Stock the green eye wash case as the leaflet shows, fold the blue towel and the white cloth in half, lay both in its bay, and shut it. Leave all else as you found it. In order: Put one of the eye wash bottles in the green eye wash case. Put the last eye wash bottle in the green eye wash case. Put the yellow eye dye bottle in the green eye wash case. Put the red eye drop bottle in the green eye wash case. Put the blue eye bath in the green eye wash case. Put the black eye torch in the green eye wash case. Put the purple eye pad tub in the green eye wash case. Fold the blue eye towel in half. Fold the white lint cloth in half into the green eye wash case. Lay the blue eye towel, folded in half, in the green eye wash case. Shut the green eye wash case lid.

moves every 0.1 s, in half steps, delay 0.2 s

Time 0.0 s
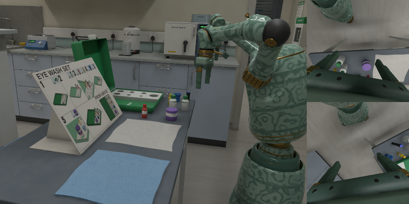C517 R587548625500600500451500413110e627507684 L557563532500600501450501413110e603501477

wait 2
L501500498502498501500
L499500496504496501500
L499502491508496501500e504524480
R503498499 L497504489510494501500e503538472
L496508488513492500500e502544469
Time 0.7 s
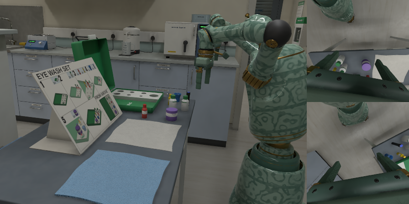C517 R587548625500600500451500413110e627507684 L557564531500600504452503412110e604503475

L497510491515492501500e502550469
L496512494516494501500e501560466
L494514498519494500500e494568468
L491518503520496498500e487574470
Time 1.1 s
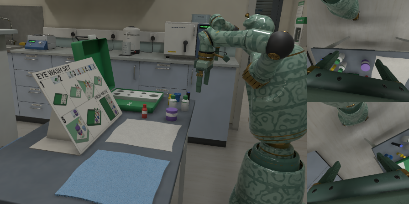C517 R587548625500600500451500413110e627507684 L556566530499599514457512411110e605514468

L490520511520498498500e478576476
L489520520517502499500e468578483
L487518527516504501500e458578492
L486516535515508501500e452572499
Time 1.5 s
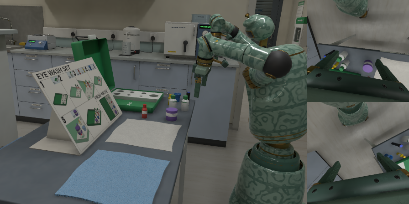C517 R587548625500600500451500413110e627507684 L554570532500596528458526413110e600530463

L486512544510510501500e442562508
L484506547507512504500e437550517
L485502552504514506500e436538523
L486496550501516509500e436524527
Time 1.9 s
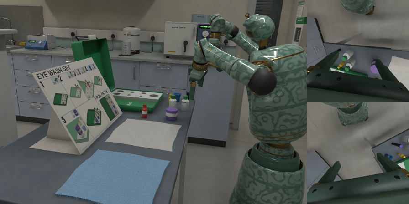C517 R587548625500600500451500413110e627507684 L550572541501593536452532419110e589544464

L486492550497514509500e437512530
L487486546494512513500
L488484542491512514500
Re501500498 L488482536491512516500e455480534
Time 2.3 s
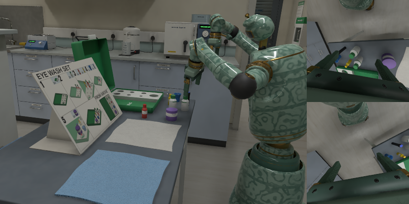C517 R587548625500600500451500413110e627507684 L547571551498594534441527424110e575547471

Re501500498 L486480529490510518500e465470530
L488476523488506517500e474466527
L488478517489504515500e479468525
L489480515491502514500e482472522
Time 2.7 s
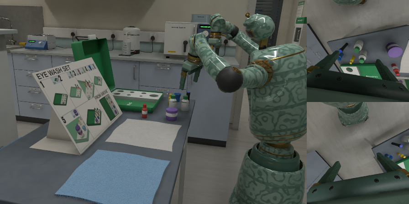C517 R587548625500600500451501413110e627507684 L544567557489596527434513426110e567541477

L492482510492502512500e488474517
L494486506492502510500e491478514
L495490503496500507500e498484506
L497494501e499492504
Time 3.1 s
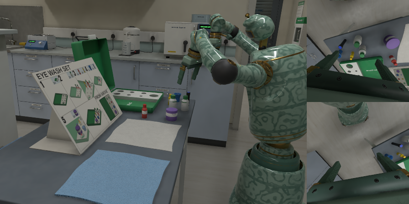C517 R587548625500600500451500413110e627507684 L542563560481596521432502427110e564536481

L502496501499500502500
hold
hold
hold
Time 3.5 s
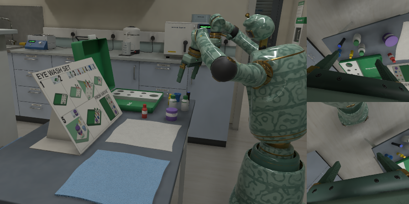C517 R587548625500600500451500413110e627507684 L542563560479596520432500427110e564534482

hold
hold
hold
L503498499
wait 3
R500500500 L500500500
hold
Re500498500 Le503494499
R502500501e502494501 Le505488497
Re504492501 L503500499e506484496
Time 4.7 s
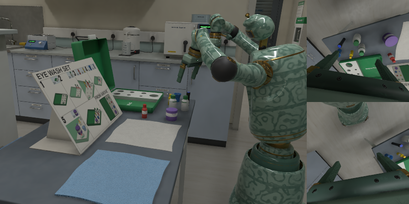C517 R587548625500600500451500413110e627507684 L541563560479596520432500427110e564534481

Re502490501 Le506484496
R500502500e502488501 L500502500e508482496
Re504486499 Le508476494
Re504486499 Le508474494
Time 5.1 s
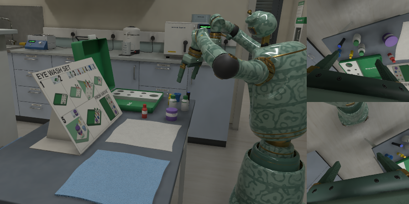C517 R587548625500600500451500413110e628504684 L542563560479596520432500427110e565531480

Re504484499 L501500498e508472494
Re504482499 Le508470494
Re506480500 Le510466495
Re507480498 Le509464497
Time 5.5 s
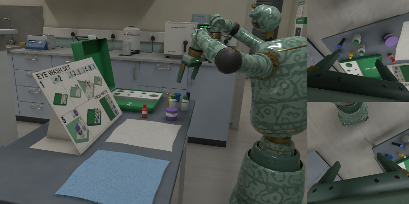C517 R587548625500600500451500413110e629501684 L541563560479596520432500427110e567525479

Re505482497 Le507468498
Re505484497 L500500500e505470497
Re505482497 Le505468497
Re505482497 Le504468499
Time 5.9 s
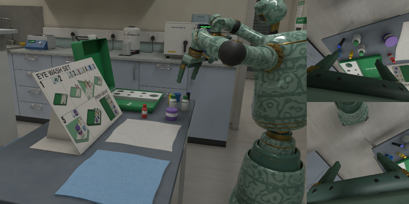C517 R587549625500600500451500413110e630497684 L541563560479596520432500427110e569518478

Re505482497 Le504468499
Re505482497 L501500498e504468499
Re505482497 Le504468501
Re503482497 L503498499499500502500e504470501
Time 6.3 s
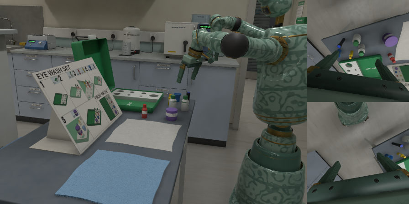C517 R587549625500600500451500413110e631493683 L541563560479596520432501427110e570511478

Re504488495 L503498499e504474501
Re503486497 Le503474503
Re503486497 Le503474505
Re504486495 Le501474504
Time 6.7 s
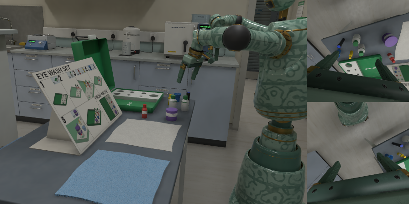C517 R587549625500600500451500413110e632490682 L542563560479596520432500427110e571505479

Re504482495 L501498498500500500500e501470504
R502498501e504482495 Le501470504
Re504486495 Le500474506
Re503488497 Le501480504
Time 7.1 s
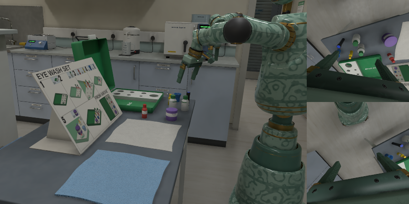C517 R587548625500600500451500413110e633486682 L542563560479596520432500427110e571499479

hold
Re501496498 Le499492502
L500496500
hold
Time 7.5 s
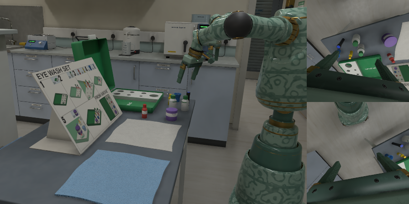C517 R587549625500600500451500413110e633485681 L542563560479596520432500427110e571496480

hold
hold
hold
L504514499500500500491
L511530499500498500471
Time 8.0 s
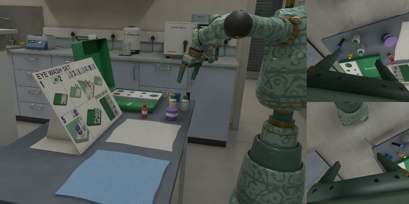C517 R587548625500600500451500413110e633485681 L542563560479596520432500427110e571495480

L517554499
L519566500499498502490
L517560499
L513540500
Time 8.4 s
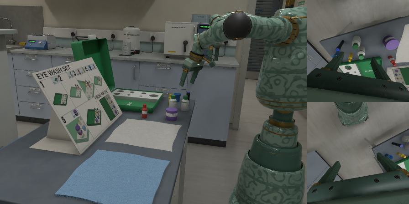C517 R587548625500600500451500413110e633485681 L544571560479596520433500426072e570498481

L507520498
hold
hold
L502498501
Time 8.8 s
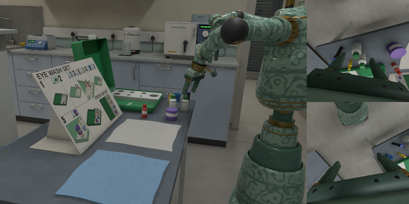C517 R587548625500600500451500413110e633484681 L546579560478596519433500426072e569500482

L501500503500500500497
L499506504
L496518505500500500494
L493534508
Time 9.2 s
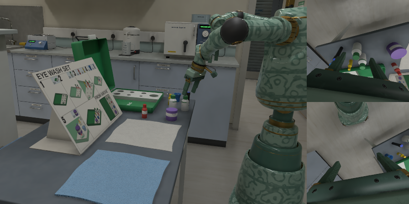C517 R587548625500600500451500413110e633484681 L546579560478596519433500426069e569501483

L489546513502500501495
L489550515
L491548516
L494538513
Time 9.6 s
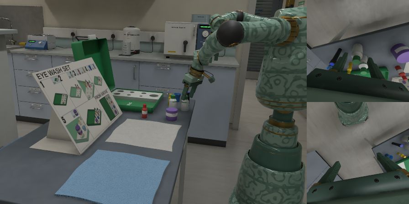C517 R587548625500600500451500413110e633484681 L544588563478596520433500426060e566504487

L496526507
L497512503
L500502500499500502497
hold
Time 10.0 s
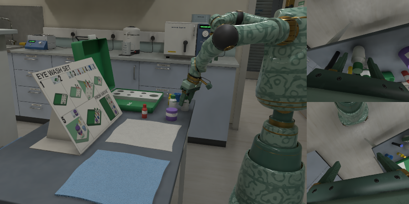C517 R587548625500600500451500413110e633484681 L542595565478596520433500426060e564507491

L502498501500500500475
Le499494504
hold
hold
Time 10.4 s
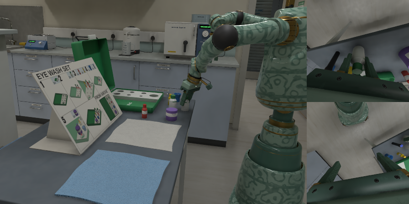C517 R587548625500600500451500413110e633484681 L543594565478596520433500426037e564506491

hold
hold
L503488499
L503472499
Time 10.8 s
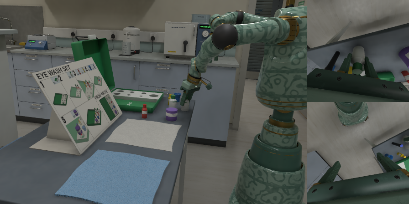C517 R587548625500600500451500413110e633484681 L543594565478595520433500426036e564506491

L499450502
L497434509500502500500
L489424528500504500500
L479422544500506500500
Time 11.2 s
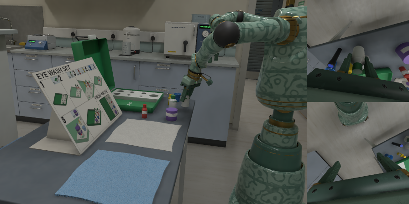C517 R587548625500600500451500413110e633484681 L542585565478595520433500426036e565503489

L472430552500506500500
L473440550501506498500e482468542
L479456537500504500500
L485470525500504500500
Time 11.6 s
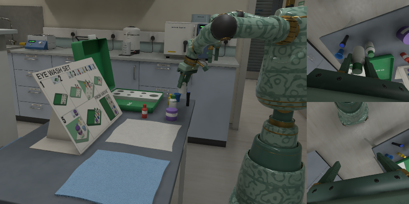C517 R587548625500600500451500413110e633484681 L537571575479596521429500429036e562496495

L494486511
L499494504
hold
hold
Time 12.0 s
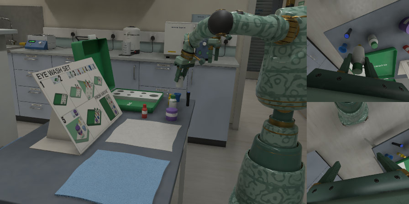C517 R587548625500600500451500413110e633484681 L535567578480596521428500430036e561494498

hold
B502505496
B505515489
B510526481
B514536474
B517545467
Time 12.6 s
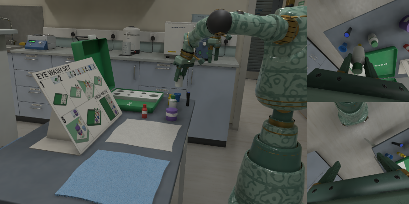C517 R586548625500600500449500414110e632484678 L533567579480596521427500432036e554494498

B520552461
B523558457
B524561455
B525564453
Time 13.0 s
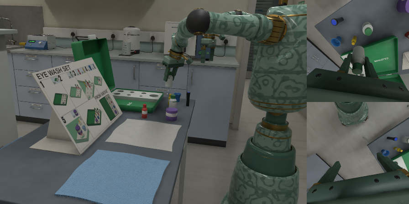C517 R575548620500600500441500419110e626484669 L517567580482596523420500440036e529494498

B525563452
B524560454
B523557457
B521552462
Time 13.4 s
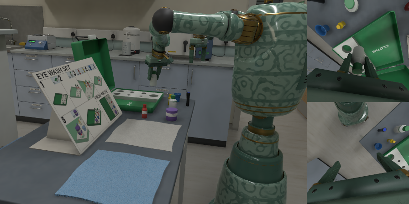C517 R559548616500600500430500428110e617484657 L496567584486596526413500451036e497494501

B517545468
B513536474
B509526481
B506515488
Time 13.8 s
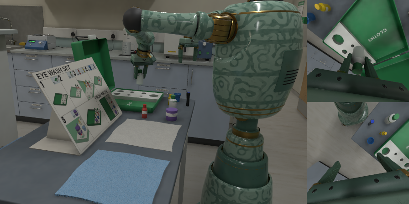C517 R546548615500600500423500436110e609484650 L481567590489596527408500461036e474494507

hold
hold
R504498499
hold
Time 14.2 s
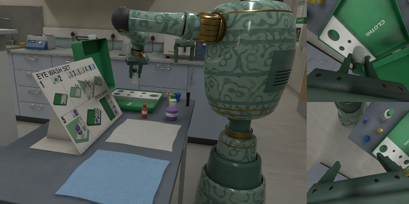C517 R543548615500600500421500439110e607484649 L477567592490596527407500464036e470494508

hold
hold
hold
L492498512500494500500
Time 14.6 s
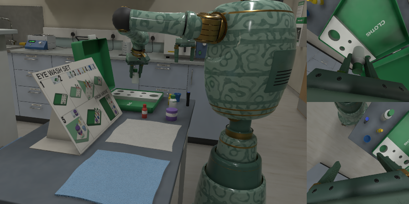C517 R543548615500600500421500439110e607484649 L477567592489596527407500464036e470494508

L479500527500488500500
L463504549500480500500
L448504567502472501500
L438504578502468501500
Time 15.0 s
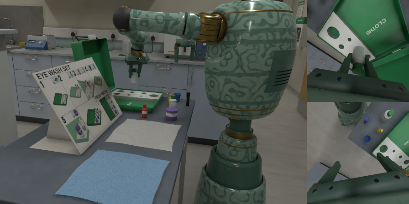C517 R543548615500600500421500439110e607484649 L474567596488596526409500458036e470494514

L434504584501466503500
L435510582501466503500
L441518577501466503500
L456540557501474503500
